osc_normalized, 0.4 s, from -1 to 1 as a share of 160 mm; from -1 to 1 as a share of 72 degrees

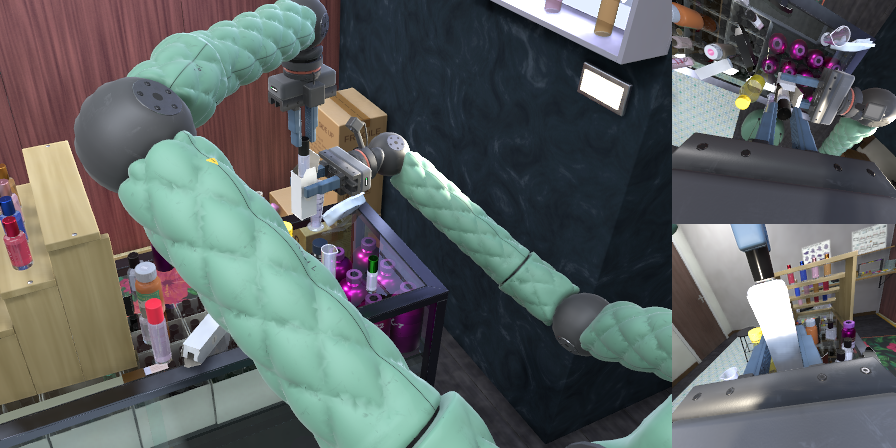R 886 91 219, -17 98 0, 98 17 0, 34. L 884 91 324, -1 -1 -100, 17 -99 0, 20. Base. Camera -106 534 916, 72 -37 -59, -45 -89 2

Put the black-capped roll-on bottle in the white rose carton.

[0.003, -0.002, -0.002, 0.000, 0.000, 0.000, 0.47, -0.003, 0.013, -0.270, -0.042, -0.006, -0.001, 0.75, 0.000, 0.000, 0.000]
